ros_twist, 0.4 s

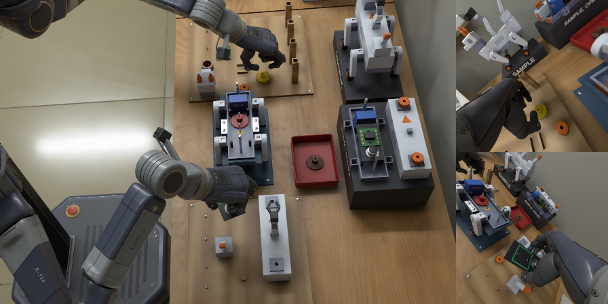R 490 -156 145, 0 0 -100, 94 34 0, 44, tips 15 15 125, 23 73 125, 6 74 125, -10 41 59, -22 41 54. L 585 264 38, 5 0 -100, -100 0 -5, 11, tips 17 -28 107, 18 -65 107, 7 -44 74, -10 -40 66, -21 -39 60. Base. Camera 544 -688 1181, -4 53 -85, 100 -3 -7

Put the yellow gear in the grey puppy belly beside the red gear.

right_twist: {linear: {x: 0.000, y: 0.000, z: 0.000}, angular: {x: 0.00, y: 0.00, z: 0.00}}
right_gripper: {position: 0.029}
right_thumb: {thumb_x: 0.000, thumb_y: 0.000, thumb_z: 0.000}
right_index: {index_x: 0.000, index_y: 0.000, index_z: 0.000}
right_middle: {middle_x: 0.000, middle_y: 0.000, middle_z: 0.000}
right_ring: {ring_x: 0.000, ring_y: 0.000, ring_z: 0.000}
right_little: {little_x: 0.000, little_y: 0.000, little_z: 0.000}
left_twist: {linear: {x: -0.003, y: -0.003, z: -0.060}, angular: {x: 0.00, y: 0.00, z: 0.00}}
left_gripper: {position: 0.012}
left_thumb: {thumb_x: 0.000, thumb_y: 0.000, thumb_z: 0.000}
left_index: {index_x: 0.000, index_y: 0.000, index_z: 0.000}
left_middle: {middle_x: 0.000, middle_y: 0.000, middle_z: 0.000}
left_ring: {ring_x: 0.000, ring_y: 0.000, ring_z: 0.000}
left_little: {little_x: 0.000, little_y: 0.000, little_z: 0.000}
cmd_vel: {linear: {x: 0.000, y: 0.000}, angular: {z: 0.000}}
